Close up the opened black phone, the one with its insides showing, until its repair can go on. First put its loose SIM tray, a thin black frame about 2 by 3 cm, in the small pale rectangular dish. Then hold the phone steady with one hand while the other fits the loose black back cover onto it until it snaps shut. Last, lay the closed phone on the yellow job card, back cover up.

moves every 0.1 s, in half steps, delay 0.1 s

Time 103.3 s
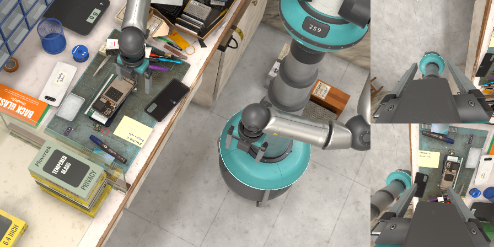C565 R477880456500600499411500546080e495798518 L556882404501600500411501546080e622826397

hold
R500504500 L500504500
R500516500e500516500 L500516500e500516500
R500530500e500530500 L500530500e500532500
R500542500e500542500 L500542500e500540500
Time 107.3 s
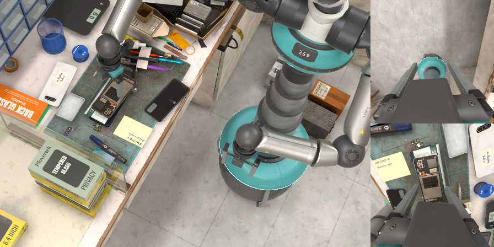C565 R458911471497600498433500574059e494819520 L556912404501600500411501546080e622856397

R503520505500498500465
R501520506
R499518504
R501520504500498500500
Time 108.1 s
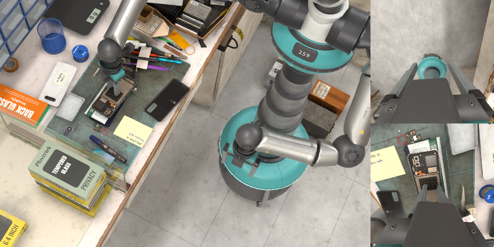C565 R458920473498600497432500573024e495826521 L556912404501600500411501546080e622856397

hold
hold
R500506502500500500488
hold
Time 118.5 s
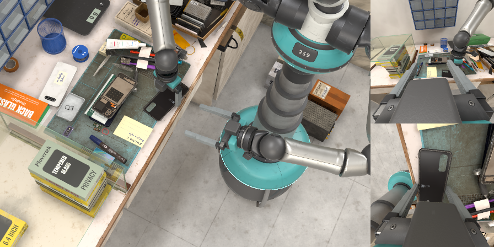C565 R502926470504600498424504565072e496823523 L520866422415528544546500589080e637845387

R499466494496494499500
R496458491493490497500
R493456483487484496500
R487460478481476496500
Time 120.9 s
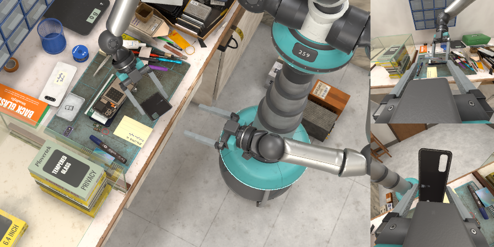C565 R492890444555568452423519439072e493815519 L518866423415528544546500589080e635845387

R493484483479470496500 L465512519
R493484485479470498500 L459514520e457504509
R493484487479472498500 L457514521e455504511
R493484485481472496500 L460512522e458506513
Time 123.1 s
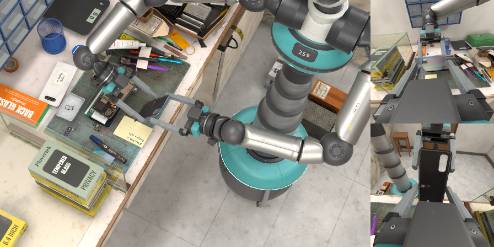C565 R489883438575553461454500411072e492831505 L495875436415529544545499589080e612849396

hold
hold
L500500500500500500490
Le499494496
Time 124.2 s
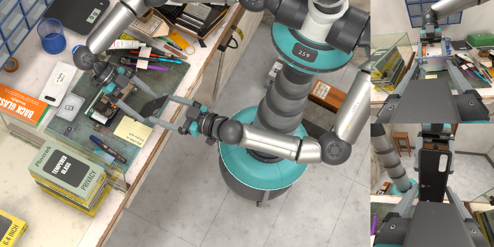C565 R489883438575553461454500411072e492831505 L494875436415529544545499589072e611848396

hold
hold
hold
R495494503
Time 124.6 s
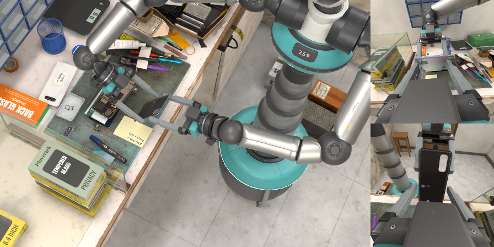C565 R489883438575553461454500411080e492831505 L494875436415529544545499589072e611848396

R482486510
R471482518502502500500 L505498497
R465482521504506501500 L515494493
R468488523509514502500 L526488487
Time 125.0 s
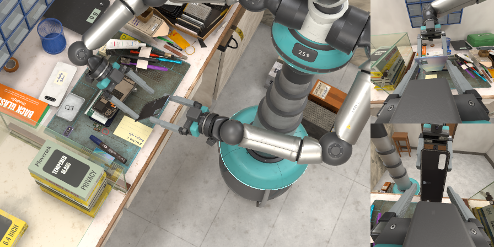C565 R483880442574554460452501413080e491829505 L496874435415529544545499589072e612848395

R478500523513522504500 L537486480500500502500
R486512523517528505500 L542484477500502502500
R488516523520530506500 L542484477
R488516523520530506500 L537484480
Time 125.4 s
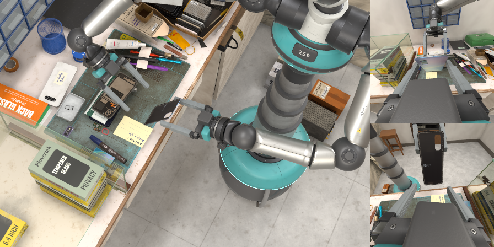C565 R480881446565560454437508423080e491824511 L503871431415528544546500589072e619847391

R490518522519532504500 L529488484
R491518524519532504500 L518492490509498496500
R489516525520532506500 L507496496526494489500e507494496
R487516525520530506500 L500498500545486479500e499488494
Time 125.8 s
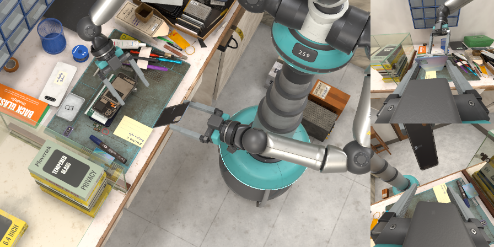C565 R477885452549571449418516445080e493810521 L509869428415528545544490589072e626846389

R487518525520530506500 L498500498563480467500
R489518525519532504500 L500502500574476461500
R489516527519532504500 L500500500578476460500e493474487
R489516527520530506500 L500500500578476460500
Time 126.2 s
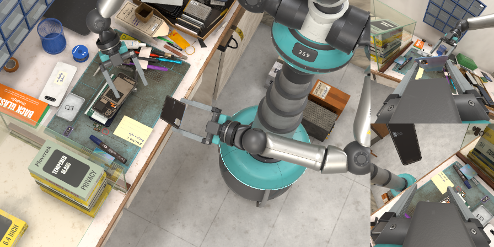C565 R474889458534580451407520469080e495801523 L509869428415527545519436574072e625842387

R489516525520530506500 L500500500575476458500
R489516527522532506500 L500500502577476458500
R489516529522532506500 L500500502578476460500
R489518527519530504500 L500500500578476460500
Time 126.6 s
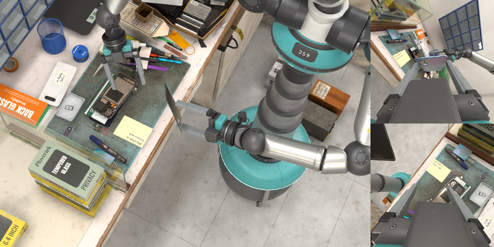C565 R472893463520588457402519492080e496795523 L509869428415528545487406533072e623838385

R489520527519530504500 L500500500577476458500
R487526529520530506500 L500500500575474458500
R490534531520532506500 L500500500576474460500
R490540533519532504500 L500500500578476460500
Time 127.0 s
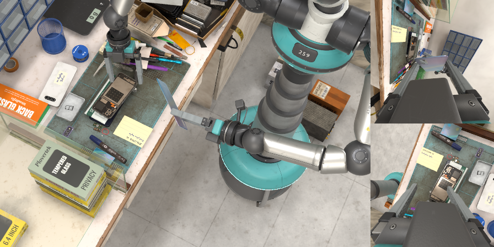C565 R469899470506595469403513521080e495790519 L509869428415528544455418465072e622833383

R488542533519532504500 L500500500578476460500
R488544533520530506500 L500500500576476460500e502504502
R490544533520530506500 L500500500578474460500
R493538528517528505500 L500500498568476464500
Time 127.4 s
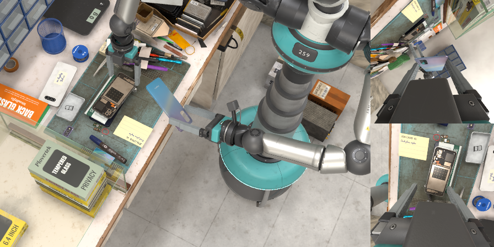C565 R467909477497598482411505544080e492790509 L509869428415528544448470420072e622833384

R495530524515524503500 L500500500552484473500e500502500
R497520517511514502500 L500500500533490483500
R499508506504506501500
hold
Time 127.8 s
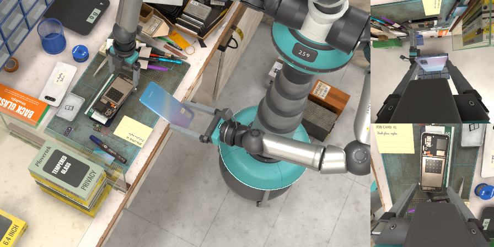C565 R466913480493599490416500555080e490791500 L509869428415528544454500411072e622833383

R500500502 L500500502500500500500
hold
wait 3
R500514500
R502526500
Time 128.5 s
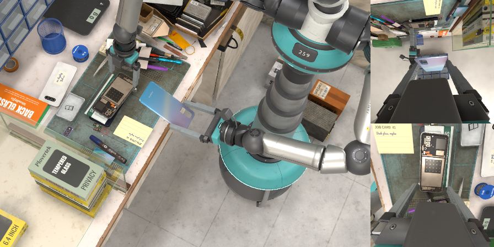C565 R466914480493599490416500555080e489792500 L509869428415528544454500411072e622833383

R504532499500498500500
R502532498
R500526498
R500518498
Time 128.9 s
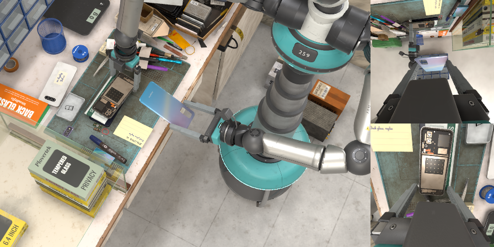C565 R466920480493599490416500554080e488797499 L509869428415528544454500411072e622833383

hold
R502502500
hold
hold
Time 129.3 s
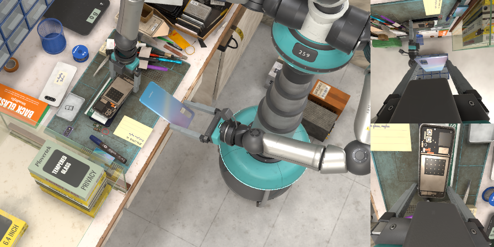C565 R467922480493599490416500554080e488799498 L509869428415528544454500411072e622833383

R500500500500500500480
hold
hold
hold
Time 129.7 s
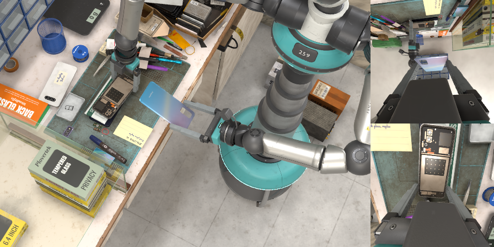C565 R467922480493599490416500554074e488799498 L509869428415528544454500411072e622833383

hold
hold
R498490500 L504502499497502495500
R498478500 L510506500493504487500
R501466496500496500500 L516508499490504480500
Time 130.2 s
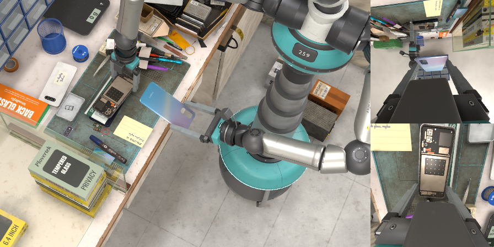C565 R466920480494599490416500554074e488797499 L510870428417533545452500412072e620828382

R503462493500490500500 L522512498485506476500
R504464489498482500500e507470505 L524512497482506473500
R507472484498474500500e506478509 L525512495484506471500e465404509
R508476480498468500500e505486517 L525512493484506473500e469416516
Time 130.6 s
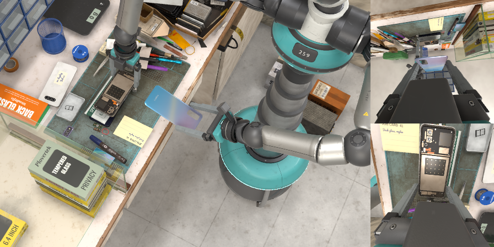C565 R467912478495599489409500542074e490790500 L515872427427553543449499414072e614807382

R510478480496466499500e506492521 L525514495484506473500e467424521
R510478480496466499500e506492521 L524512497485506475500e470436524
R510480480498466498500e504494520 L520508496485504478500e476450523
R510480480498464500500 L513506495491502485500e485468515
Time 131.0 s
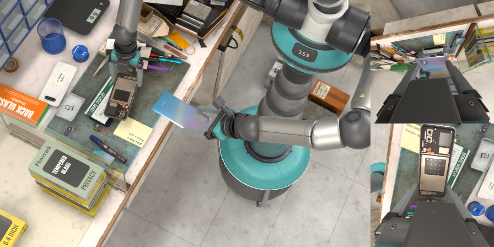C565 R469908474498599487402501520074e491789504 L520874426439569539445500416072e609795385

R510478478496464501500 L507502496494502491500
R510478480496466499500 L504502499
R508478480496466499500
R510480480498466498500
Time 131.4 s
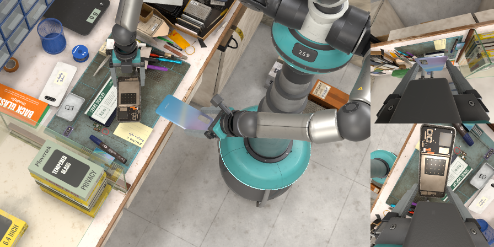C565 R472903469503599484401501490074e492788509 L521875426444574537444499417072e606790388

R510480480498466498500
R510478480496466499500
R510478480496466499500e501500504
R510478478498466500500
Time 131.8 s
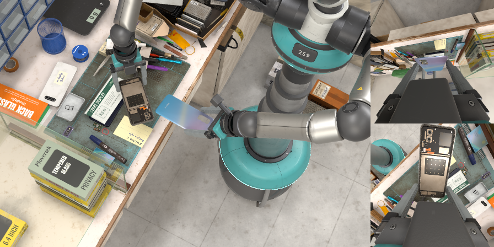C565 R474898464508598484407502464074e493788511 L521875426444574537444500417072e606790388

R510480478498466500500
R513480475496466499500
R517480474496466499500
R521480471498466498500
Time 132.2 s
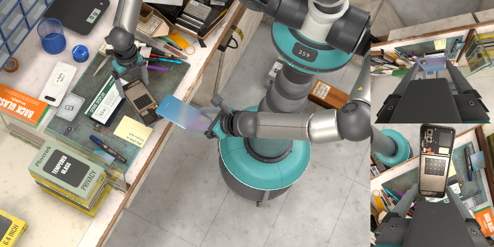C565 R477894459512598485420501440074e493789512 L521875426444574537444499417072e606790388

R522480469498466498500e496506493
R522482469496466499500e496504489 L496502503
R520482469496468499500 L493504505
R517486474498474498500 L484510511
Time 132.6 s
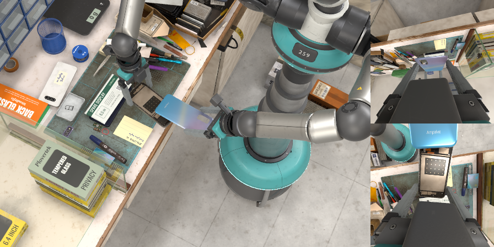C565 R482890452516598487438500421074e492790510 L520875426444574537444499417072e605790388

R513490481498480498500 L476516515
R506494491 L471520520
L471520520
L475516517
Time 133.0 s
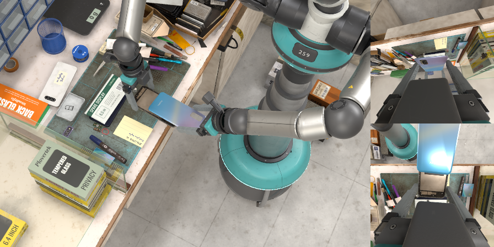C565 R484888450517598488446499416074e491790509 L514880430444574537444500417072e598794391

L480510512
L489506506
hold
hold
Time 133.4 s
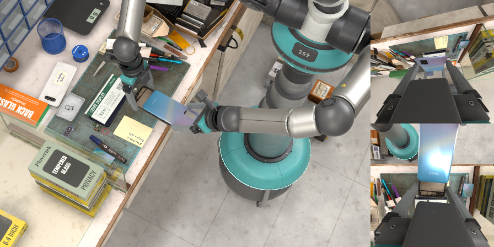C565 R484889450517598488445499416074e491790509 L512881432444574537444500417072e596795393

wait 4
L495500503
L489500506
L482500510
L478502513
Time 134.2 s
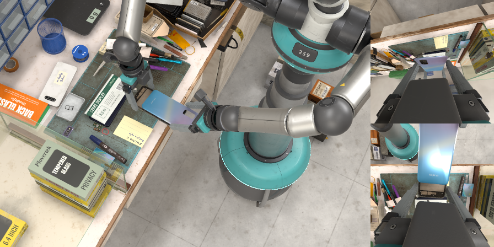C565 R484888450517598488445499416074e491790509 L510881433444574537444499417072e595796394

L477506517
L477506517
L477506517
L478506515
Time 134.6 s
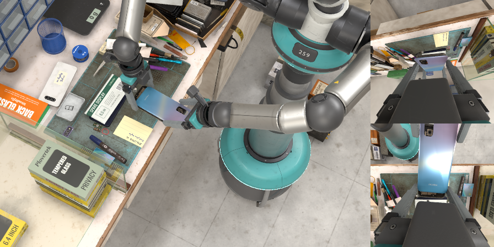C565 R484889450517598488445499416074e491790509 L505882436444574537444500417072e589798398

L485506509
L493506504
L498504500
L500502500500500500508
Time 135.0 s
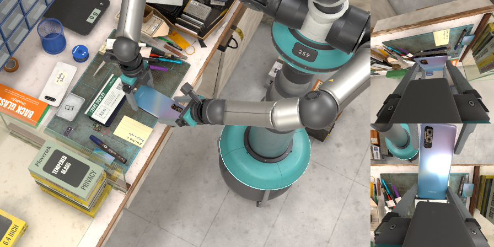C565 R484889450517598488445499416074e491790509 L502884438444574537444500417072e588800399

hold
L500500500
hold
hold
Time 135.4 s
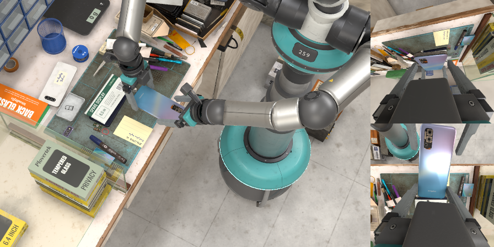C565 R484889450517598488445499416074e491790509 L502884438444574537444500417080e588800399

hold
L505494497
L511488494503500504500
L516486489508498511500
L522490485512500518500
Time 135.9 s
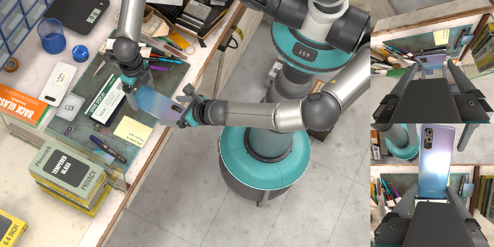C565 R484889450517598488445499416074e491790509 L503882437442572538445500417080e589799398

L524492485517500523500
L525496485520500527500
L525498485520500531500
L525498483520500531500
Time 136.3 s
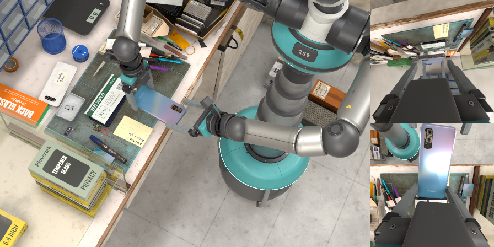C565 R484889450517598488445499416074e491790509 L509880434430555546445500417080e603812387

L521502484520500531500
L520506486520500531500
L516512489520500529500
L513514491518500529500
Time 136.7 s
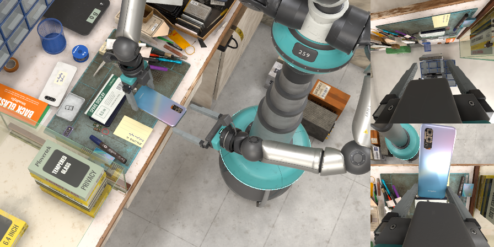C565 R484888450517598488445499416074e491790509 L514882430420527553445500417080e627850391

L507514495515500525500
L505510497510500520460
L502504500492502520460
L500502500472504522460
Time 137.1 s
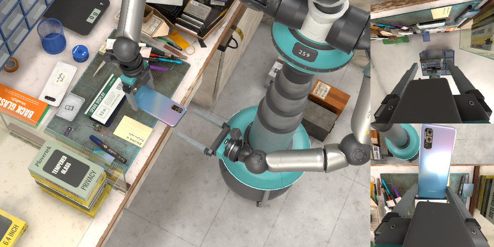C565 R484889450517598488445499416074e491790509 L515884429417511555444497417073e630862401

L498500500453506532465
L498498500439506541500e500510510
L500500502433508544500
L500500500431508544500
